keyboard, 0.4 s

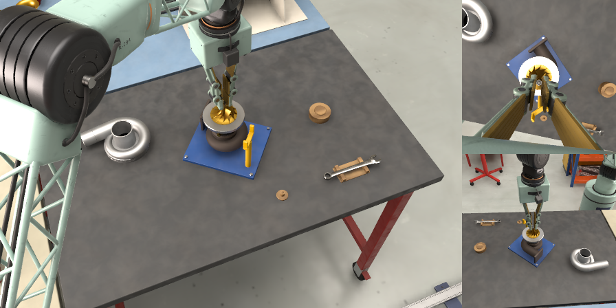R -37 927 817, 0 100 0, 88 0 47, 11. Base. Camera 1123, -1 82 57, 100 2 0

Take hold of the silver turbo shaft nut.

> e33 x11
